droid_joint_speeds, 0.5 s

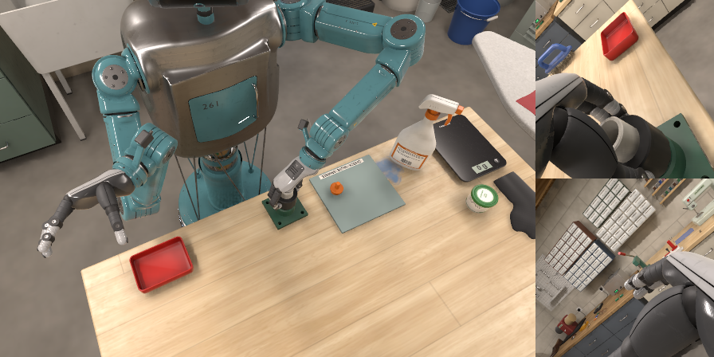R joints 47 15 -11 135 -54 -99 106, 496 -388 388, 94 -33 2, -33 -94 4, 96, tips 15 -12 123, 21 106 124, 4 106 125. L joints 113 34 -116 114 98 -33 -5, 430 36 84, 1 0 -100, -19 98 0, 51, tips 14 -12 124, 21 -79 125, 4 -78 125. Torso joints 280. Base. Camera 834 -241 963, -46 25 -85, 47 88 1

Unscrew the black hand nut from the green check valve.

[0.00, 0.00, 0.00, 0.00, 0.00, 0.00, 0.00, 0.00, 0.000, 0.000, 0.000, 0.000, 0.000, 0.000, 0.000, 0.000, 0.000, 0.00, 0.01, 0.01, -0.01, 0.01, -0.01, -0.02, 0.62, 0.001, 0.002, 0.000, 0.000, 0.000, 0.000, 0.000, 0.000, 0.000, 0.000, 0.000, 0.000, 0.000]
